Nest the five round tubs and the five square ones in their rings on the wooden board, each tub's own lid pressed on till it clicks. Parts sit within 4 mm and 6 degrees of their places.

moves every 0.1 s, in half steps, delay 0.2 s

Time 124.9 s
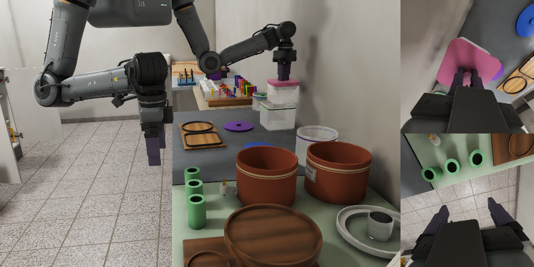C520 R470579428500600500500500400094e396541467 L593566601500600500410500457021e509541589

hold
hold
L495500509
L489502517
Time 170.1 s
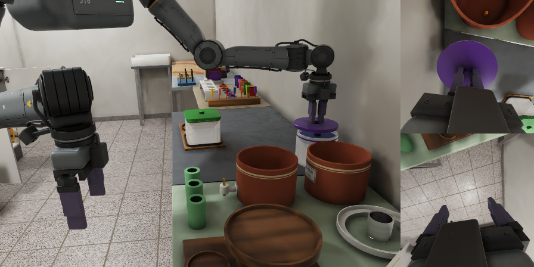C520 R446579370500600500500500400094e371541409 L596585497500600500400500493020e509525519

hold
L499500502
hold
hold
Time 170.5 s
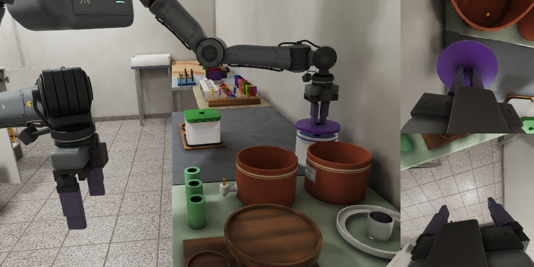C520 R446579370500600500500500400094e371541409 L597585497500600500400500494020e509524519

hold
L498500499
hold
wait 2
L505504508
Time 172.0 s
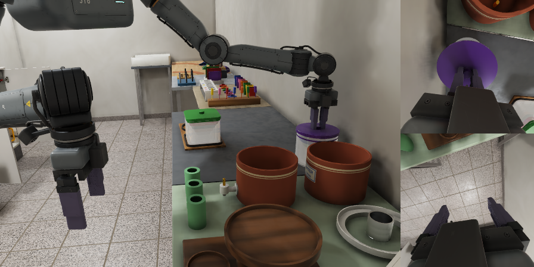C520 R446579370500600500500500400094e371541409 L599592503500600500400500494020e512522522

L484540502
L480546503
L479550505
L477552504
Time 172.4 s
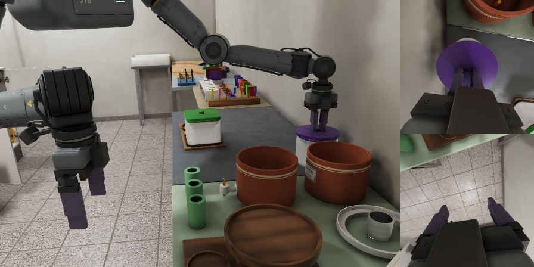C520 R447579371500600500500500400094e371541409 L599593503501600500400501494021e511523522

hold
hold
L481542504
L487530501
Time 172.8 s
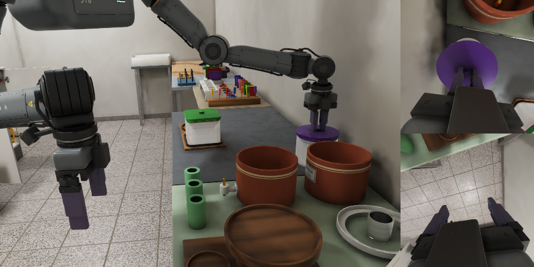C520 R447579371500600500500500400094e371541409 L599593503501600500400501494021e511523522

L493514502
L497498501
L499480502
L502462505500498500500
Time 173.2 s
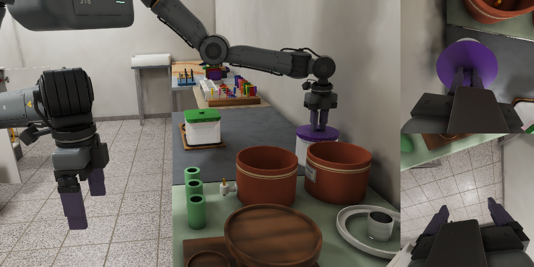C520 R446579370500600500500500400094e371542409 L599593503500600500400500494021e512522522

L504458517498496499500
L499464530500494500500
L495476547500492500500
L495486562500488500500
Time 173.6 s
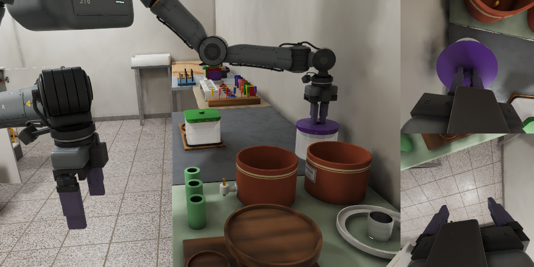C520 R446578370500600500500500400094e371541409 L599585507500600500400500491021e510524523

L489492584500484500500
L484494599500482500500
L475496604500480500500
L471496604502480501500
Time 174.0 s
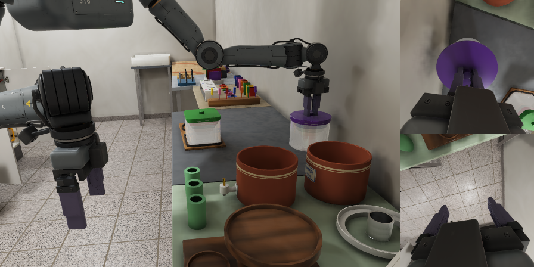C520 R446579370500600500500500400094e371541409 L596583527500600499403500478021e506528530

L463496602502480501500
L458496599500480500500
L452496597500480500500
L447496593500480500500
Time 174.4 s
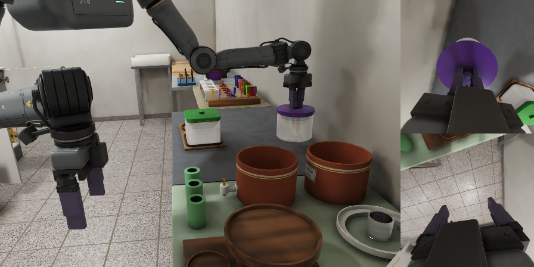C520 R446579370500600500500500400094e371541409 L588582547500600500407500464021e499533537

L440496589500480500500
L435496585502480501500
L431496580502480501500
L426496576500480500500
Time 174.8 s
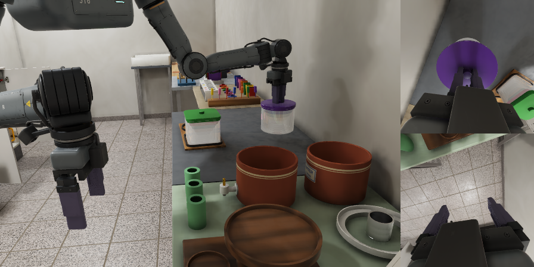C520 R446579370500600500500500400094e371541409 L573582569500600500414500449021e489538541

L421496572500480500500e449518510
L418496569499480502500e447518510
L414496563500480500500e450516502
L409494557502480501500
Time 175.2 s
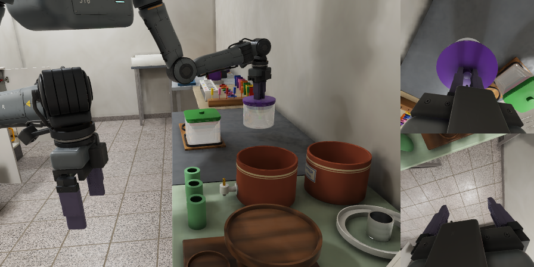C520 R446579370500600500500500400094e371541409 L555581585500600499423500436021e478543543

L406496550501480503500
L404496544499480502500
L401496541500480500500
L401496535500480500500
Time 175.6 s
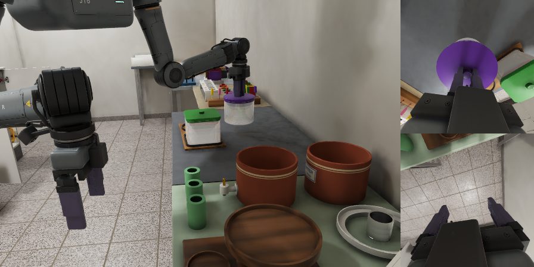C520 R446579370500600500500500400094e371541409 L533580596500600500434500425021e467546541

L404496527500482500500
L411498519500484500500
L422508513499484502500
L435516507499488502500
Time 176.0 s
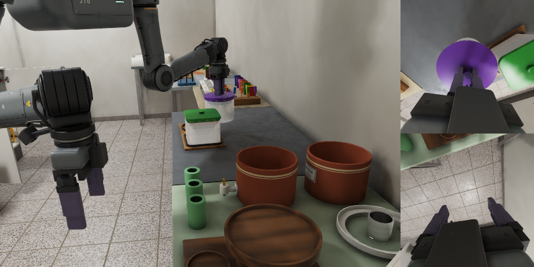C520 R446579370500600500500500400094e371541409 L515580601501600500444500417021e457547535

L453516506500492500500
L471510504500494500500
L487504501
hold
